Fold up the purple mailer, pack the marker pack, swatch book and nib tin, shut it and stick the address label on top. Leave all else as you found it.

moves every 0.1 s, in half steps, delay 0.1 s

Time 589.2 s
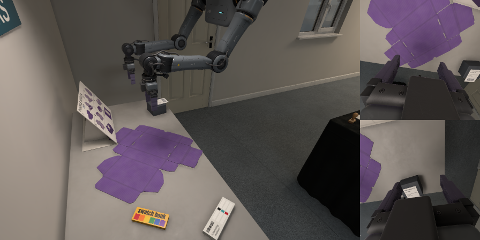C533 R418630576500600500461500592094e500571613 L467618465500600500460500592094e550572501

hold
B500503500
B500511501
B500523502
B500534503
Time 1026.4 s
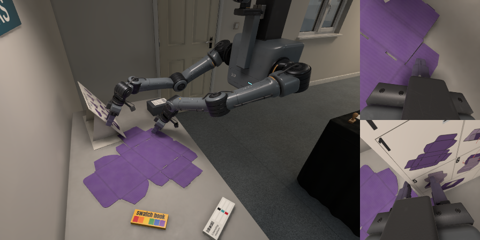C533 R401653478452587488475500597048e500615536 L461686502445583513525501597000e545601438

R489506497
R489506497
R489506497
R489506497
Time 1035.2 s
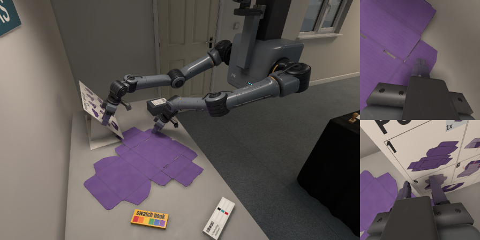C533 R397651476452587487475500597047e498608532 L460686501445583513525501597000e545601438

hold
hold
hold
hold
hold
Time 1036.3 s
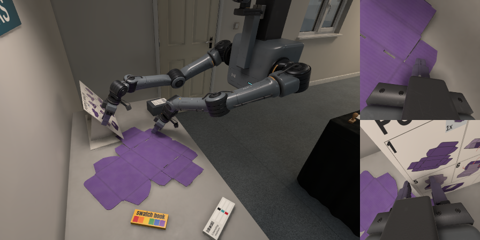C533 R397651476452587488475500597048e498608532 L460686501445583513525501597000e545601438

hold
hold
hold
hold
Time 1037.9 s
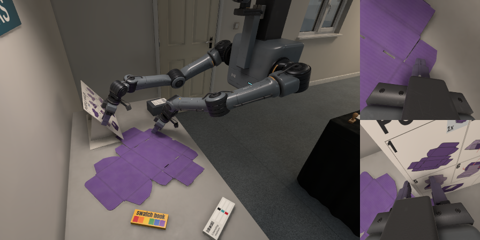C533 R397651476452587487475500597048e498608533 L460686501445583513525501597000e545601438

hold
hold
hold
hold
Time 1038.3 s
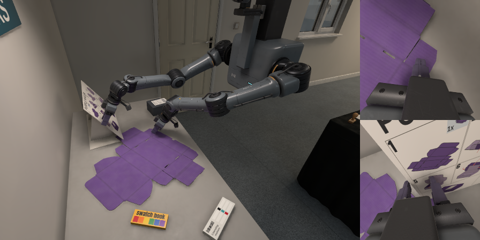C533 R397651476452587487475500597048e497608532 L461686501445583513525501597000e545601438

hold
hold
hold
hold
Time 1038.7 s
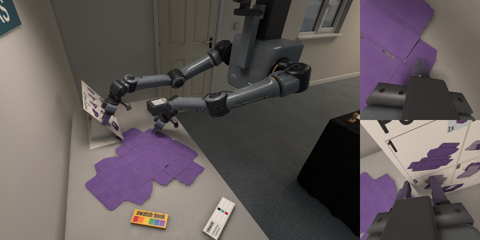C533 R397651476452587487475500597048e497608532 L461686501445583513525501597000e545601438

hold
hold
hold
hold
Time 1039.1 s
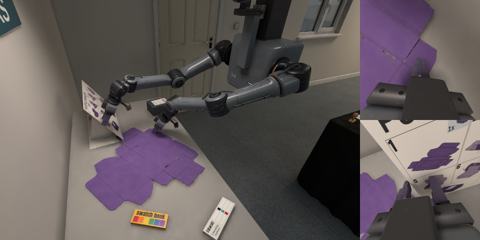C533 R397651475452587487475500597048e497608532 L461686501446583513525501597000e545601438

hold
hold
hold
hold
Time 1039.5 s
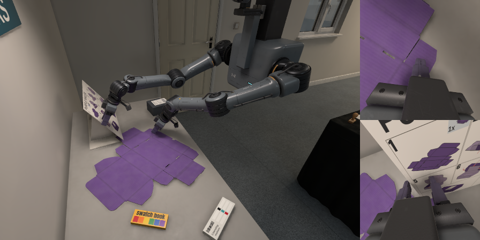C533 R397651475452587487475500597048e497608532 L461686501446583513525501597000e545601438

hold
hold
hold
hold
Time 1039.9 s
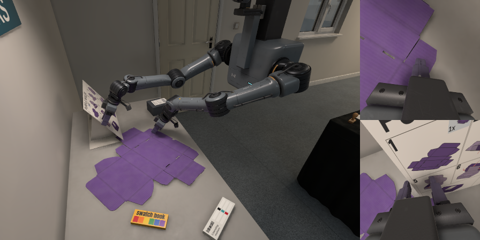C533 R397651476452587487475500597048e497608532 L461686501446583513525501597000e545601438

hold
hold
hold
hold
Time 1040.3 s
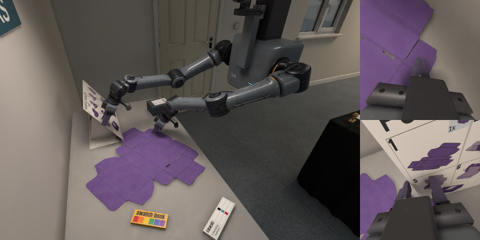C533 R397651475452587487475500597048e497608532 L461686501446583513525501597000e545601438

hold
hold
hold
hold
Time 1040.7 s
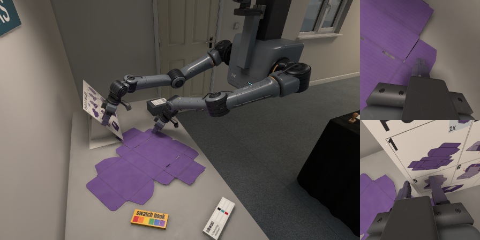C533 R397651475452587487475500597048e497608532 L461686501446583513525501597000e545601438

hold
hold
hold
hold
hold
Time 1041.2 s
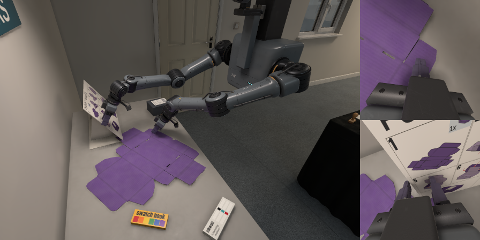C533 R397651475452587487475500597048e497608532 L461686501446583513525501597000e545601438

hold
hold
hold
hold
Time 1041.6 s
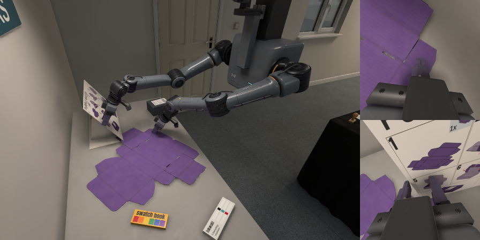C533 R397651476452587487475500597048e497608532 L461686501446583513525501597000e545601438

hold
hold
hold
hold
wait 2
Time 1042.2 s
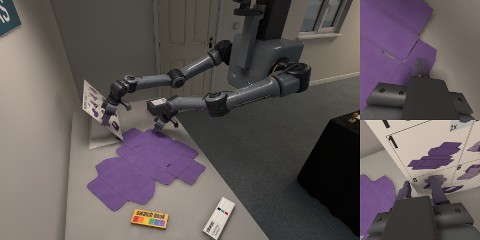C533 R397651475452587487475500597048e497608533 L461686501446583513525501597000e545601438

hold
hold
hold
hold
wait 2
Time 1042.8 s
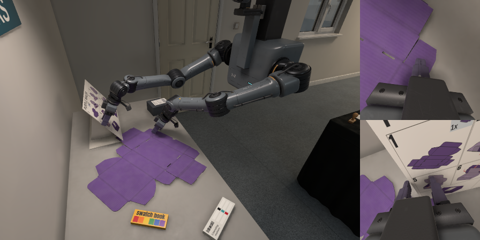C533 R397651476452587487475500597048e497608533 L461686501446583513525501597000e545601438

hold
hold
hold
hold
hold
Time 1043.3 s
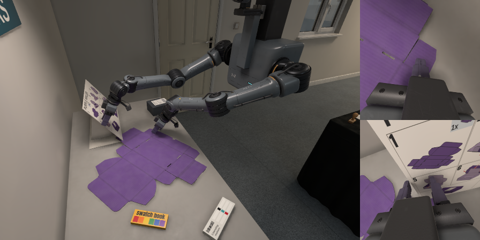C533 R397651476452587487475500597048e497608533 L461686501446583513525501597000e545601438

hold
hold
hold
hold
